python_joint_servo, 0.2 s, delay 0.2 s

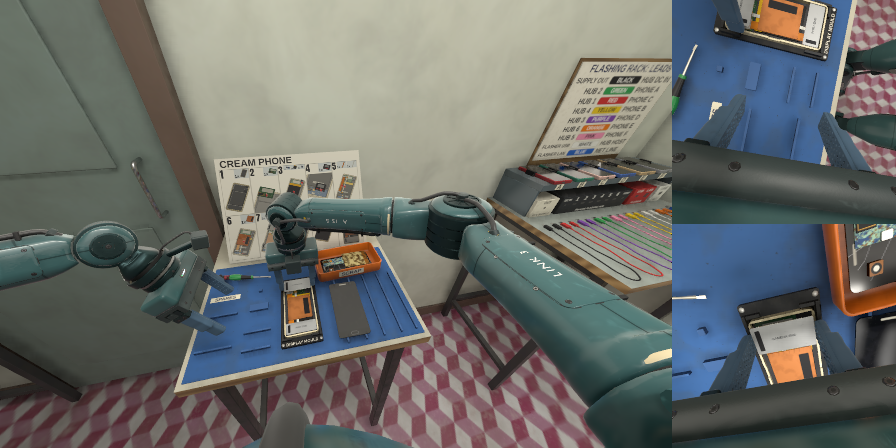R joints 84 7 -94 72 -94 84 -117, 502 14 34, 0 0 -100, 3 -100 0, 65. L joints 102 59 -111 114 111 -54 -43, 416 158 90, 1 -49 -87, -100 -3 0, 80. Torso joints 384. Base. Camera 116 -16 477, 80 -14 -58, -18 -98 0
right.servo_j([1.475, 0.124, -1.643, 1.254, -1.637, 1.462, -2.034])
right.gripper.move(0.065)
left.servo_j([1.778, 1.027, -1.945, 1.986, 1.945, -0.945, -0.759])
left.gripper.move(0.080)
torso.move(0.384)
base.move(0.000, 0.000, 0.000)

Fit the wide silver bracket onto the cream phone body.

right.servo_j([1.464, 0.122, -1.649, 1.250, -1.644, 1.451, -2.036])
right.gripper.move(0.063)
